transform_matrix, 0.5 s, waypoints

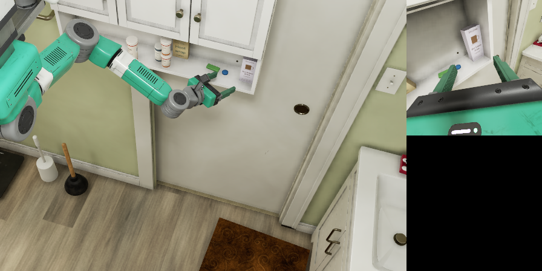R 521 -447 73, 83 -51 -22, -52 -85 1, 79. Base. Camera -566 -609 1255, 58 11 -81, 28 -96 7
matrix: 0.194 -0.521 0.831 0.521 -0.110 -0.853 -0.510 -0.447 0.975 0.008 -0.223 0.073; gripper: 0.079
base: 0.000 0.000 0.000

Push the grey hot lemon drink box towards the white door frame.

done
